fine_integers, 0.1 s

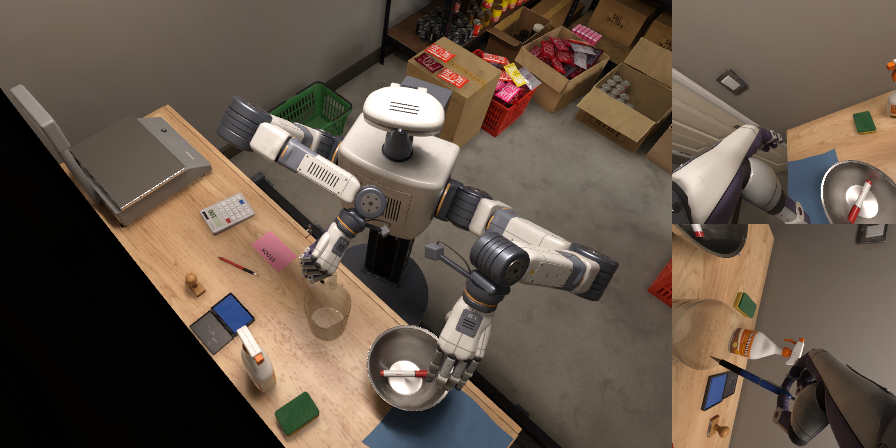R 430 -74 277, 27 -74 -62, 92 38 -5, 0, tips 18 36 106, 19 55 108, 7 45 63, -10 43 56, -22 42 51. L 515 280 389, 0 0 -100, -100 0 0, 96, tips 15 12 123, 21 -106 124, 4 -106 125, -13 -107 122, -28 -104 102. Base. Camera 873 216 1270, -49 -23 -84, -45 90 2
42955,-7377,27654,12722,19496,-6837,0,1775,3551,10607,1872,5471,10784,659,4496,6283,-1045,4266,5598,-2175,4162,5114,51518,28026,38921,22220,-22206,0,9600,1504,1202,12308,2108,-10566,12424,399,-10619,12530,-1253,-10691,12154,-2813,-10437,10222,0,0,0

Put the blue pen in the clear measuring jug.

43617,-3479,26886,11788,19354,-7170,0,1808,4144,10311,1974,4870,10465,659,4500,6277,-1068,4301,5577,-2129,4158,5110,51579,28010,38915,22217,-22202,7,9600,1504,1202,12308,2108,-10565,12424,399,-10619,12530,-1253,-10691,12154,-2813,-10437,10222,1,12,-1
